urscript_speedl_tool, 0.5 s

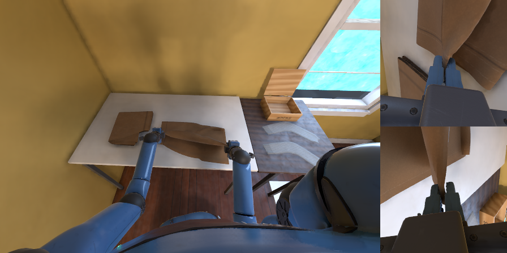R 234 736 429, 3 71 70, 4 -71 71, 10. L -199 783 556, 4 70 71, -3 71 -70, 7. Base. Head -12 52. Camera 847, 0 79 61, 100 0 0

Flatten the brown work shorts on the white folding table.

speedl(in_tool([0.000, -0.097, 0.037, -0.15, 0.00, 0.00]), a=5) # right
rq_move(240) # right
speedl(in_tool([0.000, 0.037, 0.013, 0.15, 0.00, 0.01]), a=5) # left
rq_move(236) # left
set_base([0.000, 0.000, 0.000])
set_head([0.00, 0.00])
